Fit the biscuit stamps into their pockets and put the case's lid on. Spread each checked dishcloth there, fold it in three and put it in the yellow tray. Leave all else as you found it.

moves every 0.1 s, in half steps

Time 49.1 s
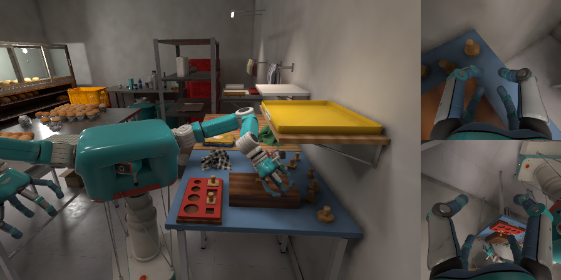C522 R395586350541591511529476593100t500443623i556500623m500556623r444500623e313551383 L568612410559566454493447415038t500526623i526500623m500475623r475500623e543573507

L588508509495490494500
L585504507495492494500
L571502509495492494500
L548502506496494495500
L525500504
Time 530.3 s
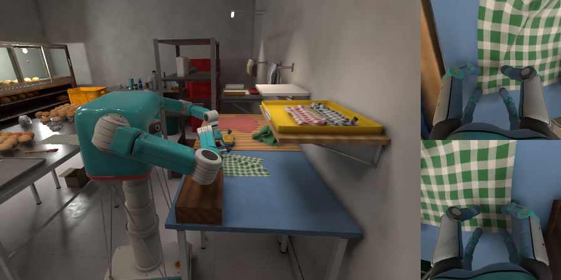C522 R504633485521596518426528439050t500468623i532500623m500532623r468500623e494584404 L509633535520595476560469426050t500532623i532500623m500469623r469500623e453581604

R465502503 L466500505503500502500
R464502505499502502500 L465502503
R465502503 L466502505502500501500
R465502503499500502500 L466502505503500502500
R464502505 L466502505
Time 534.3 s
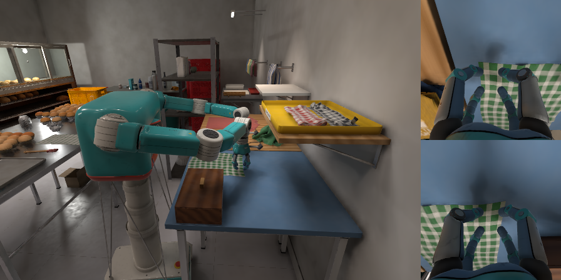C522 R536627481500600500422500437039t500474623i526500623m500526623r474500623e497572420 L540627531499600500563500422040t500526623i527500623m500473623r473500623e480573573

hold
L497498500500500500500
R498498499
R498500499
R497504500 L497504500
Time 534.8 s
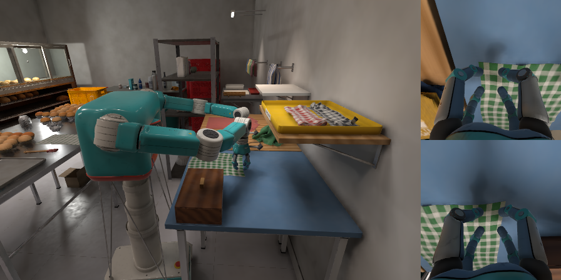C522 R536628481500600500422500437039t500474623i526500623m500526623r474500623e497572420 L540627532499600500563500422040t500526623i527500623m500473623r473500623e480573573

R496512502 L496512499
R494520501 L493520500
R494526501 L492524501
R494522501 L493520500501500498500
R494514501 L496514499
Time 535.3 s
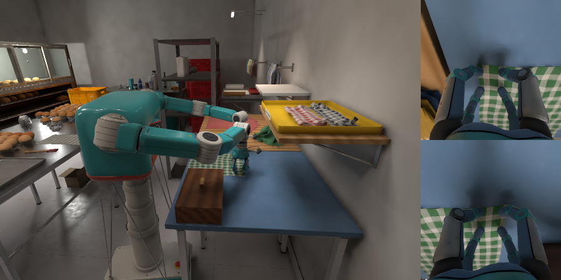C522 R535634482500600500422500437039t500474623i526500623m500526623r474500623e496575421 L539633532500600500563500422040t500526623i527500623m500473623r473500623e479576573

R497506500 L496506499
hold
hold
R497496500
hold
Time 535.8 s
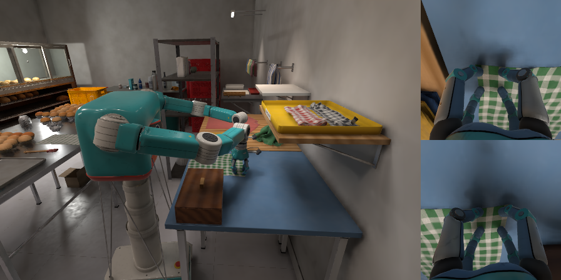C522 R534635482500600500422500437039t500474623i526500623m500526623r474500623e495575421 L539634531500600500563500422040t500526623i527500623m500473623r473500623e479576573

R498500499 L499500502
R498504499 L497504500
R498506499 L498506499
R499504502 L498504499
R499506502t500499500 L498506499t500501500
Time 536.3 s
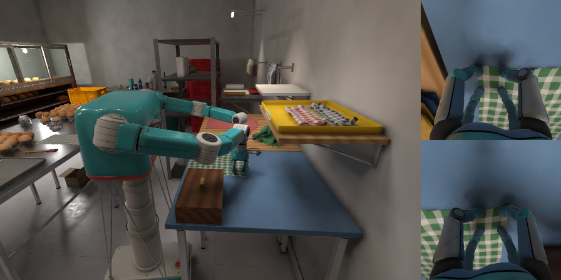C522 R535636482500600500422500437039t500474623i526500623m500526623r474500623e495576421 L539635532500600500563500422040t500526623i526500623m500473623r473500623e479577573

hold
hold
R497506500500500500500t500504500i496500500m500496500r504500500 L497506498t500496500i495500500m500505500r504500500
R496504502 L495506496
R495504504r504500500 L495506496
R496504505t500504501i496500501m500496501r504500501 L495506496t500496500i496500500m500504500r504500500
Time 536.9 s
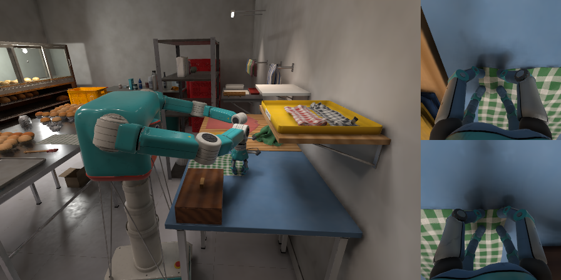C522 R534636482500600500422500437031t500478623i523500623m500522622r478500623e495576421 L538635531501600500563500422031t500522622i522500623m500478623r477500623e479577573

R495504506r504500501 L494506495i496500501m500504501r504500501
R494506505t500504500i496500500m500496500r504500500 L492506497t500497501m500504501
R494506505t500505500i495500500m500495500r505500500 L492506497t500497501i496500501m500504501r504500501
R494506505t500505500i495500500m500495500r505500500 L494506495t500496500i495500500m500505500r505500500
R494504505t500505500i495500500m500496500r505500500 L494508495t500495500i495500500m500505500r505500500
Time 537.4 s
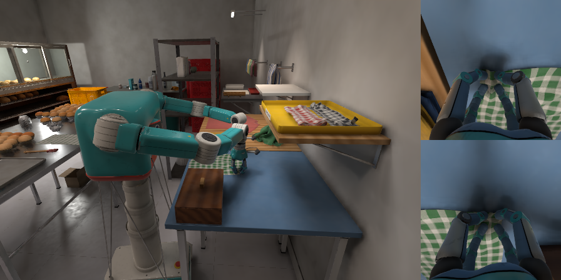C522 R533636484501600500422501437019t500485623i518500623m500516623r484500623e495576422 L537635530501600500563500422019t500516623i516500623m500485623r483500623e479577573

R494506505t500505500i495500500m500495500r505500500 L494508495t500495500i495500500m500505500r505500500
R495506504t500505500i495500500m500496500r505500500 L492506497t500496500i495500500m500505500r505500500
R495504504t500505500i495500500m500496501r505500500 L492506497t500496500i495500500m500505500r505500500
R495506504i494500500m500496501r506500500 L494506498t500496500i495500500m500505500r506500500
Rt500500499i494500499m500495500r506500499 Lt500496500i495500500m500505500r506500500
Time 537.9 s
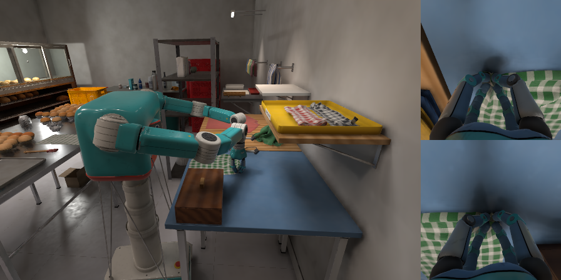C522 R533635485501600500422501437008t500489624i512500624m500511624r489500624e495576423 L536634529501600500563500422007t500510623i510500624m500490624r488500624e479577573

R497506500i493500499m500494500r507500499 Lt500495500i494500499m500506499r501500499
Ri494500499m500494499r508500498 L497508500t500495500i498500499m500502499r500500499
Ri494500500m500499499r503500499 Lt500496499i497500498m500503498r503500498
R498506499500500500500i493500499 Lt500487492i480500488m500520488r522500489
Rt500505498i490500495m500489495r512500494 Lt500477482i466500473m500534473r535500474
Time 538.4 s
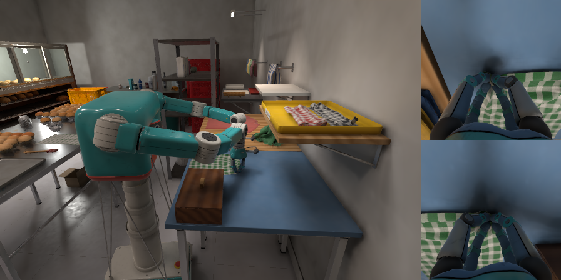C522 R533635485501600500422501437009t500488623i507500625m500511624r490500625e495575423 L536634529501600500563499422003t500508624i509500624m500492623r488500624e479577573

Rt500516490i475500481m500472481r529500480 Lt500470474i458500459m500541459r542500460
R497506500t500525481i464500464m500461465r540500463 Li459500459
Rt500523480i462500459m500458458r542500456 Lm500539460
Rt500521483i463500461r542500457
Rt500520483m500459459 Li460500460
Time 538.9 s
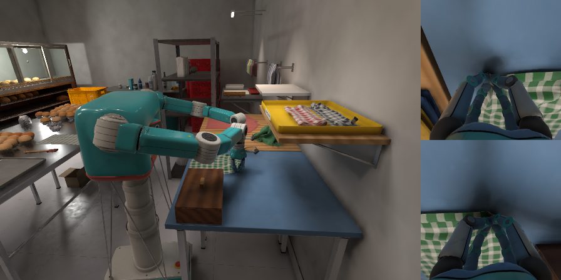C522 R533635485501600500422501437000t500496619i505500623m500509624r492500624e495576423 L536635529500600500563500422001t500507623i509500623m500493623r489500623e479577573

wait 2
R497500500 L494500501
R494494501 L493494500
R492484501 L492486501502498501500
R490476503499500502500 L493476500
R493478502 L494474498500500500500
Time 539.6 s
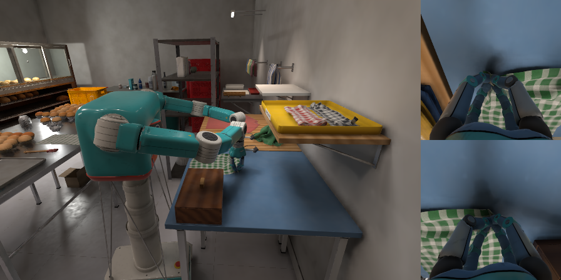C522 R531633485500600500422500437000t500496619i505500623m500509624r492500624e495574423 L535632529500600501564501423001t500507623i509500623m500493623r489500623e479576574

R493484502 L493482500
hold
R497494500
L498496499
hold
hold
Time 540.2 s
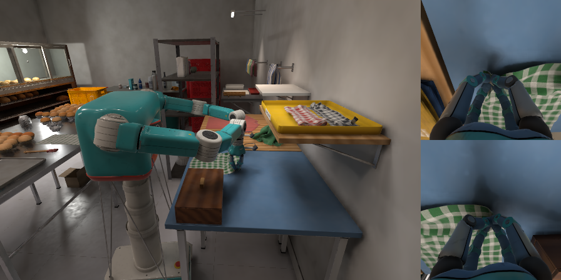C522 R531631485500600499422499437000t500496619i505500623m500509624r492500624e496573423 L534630529499600500563501423001t500507623i509500623m500493623r489500623e479575575

R497492500 L497494500
R496486499 L496488499
R494480501502500501500 L493480500
R492478501 L493476500
R493480500 L494478501
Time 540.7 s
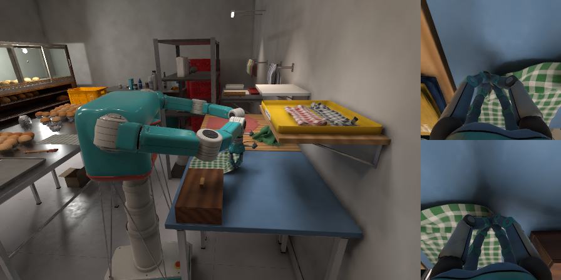C522 R530628486499600500423499437000t500496619i505500623m500509624r492500624e496572422 L533627529500600500563501423001t500507623i509500623m500493623r489500623e479574576

R496484499 L494484501
L496490499
R497496500 L498494499
hold
hold
hold
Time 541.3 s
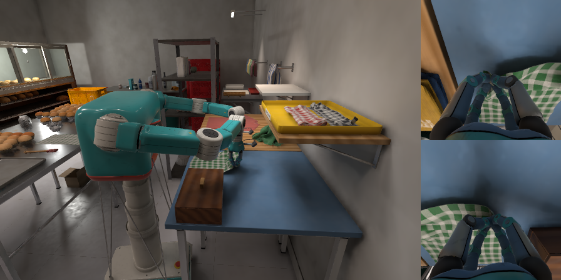C522 R529626486499600500422499437000t500496619i505500623m500509624r492500624e496571421 L533625529499600501563501423001t500507623i509500623m500493623r489500623e479573577

R493490500501500498500 L493490500
R487482500 L487482500498502499500
R482472501 L482472501
R476466502498500499500 L476466505
R473464502 L472462504
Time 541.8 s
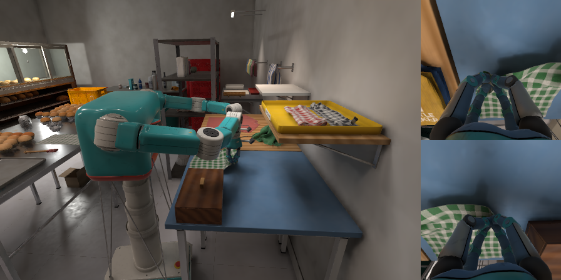C522 R526621486500600500422500437000t500496619i505500623m500509624r492500624e497570419 L529620529500600500563500422001t500507623i509500623m500493623r489500623e477571580

R472464501 L472464501
R472464501 L472466501
R470466503 L472466504
R470468503 L470466503
R470466503 L470466503
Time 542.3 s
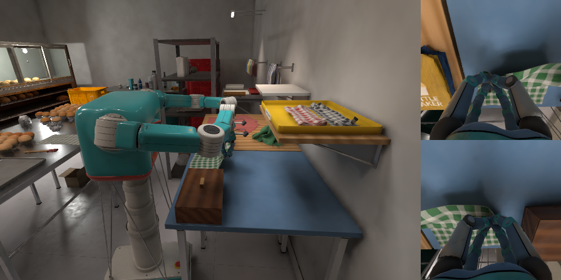C522 R518612487500600500422500437000t500496619i505500623m500509624r492500624e498566418 L522611530500600500563500422001t500507623i509500623m500493623r489500623e475567585

R469466501 L469468501
R468470503 L468470503
R465474503e504474495 L466472505e490478520
R463474502 L464472505e487470523
R463476502 L462476504e487476520
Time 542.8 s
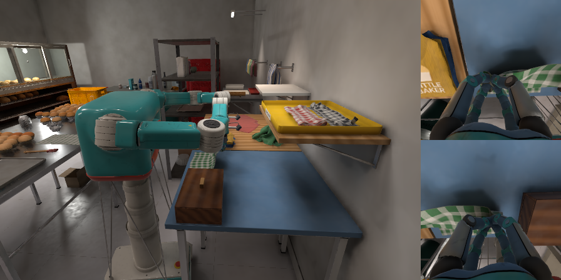C522 R510605488501600500422501437000t500496619i505500623m500509624r492500624e499561417 L513604531500600500563500422001t500507623i509500623m500493623r489500623e473562590

R462480504e502482501 L460480503
R461480505e502470497 L462480504
R460482503 L460480503
R459480501 L460480503
R460482503 L462484504
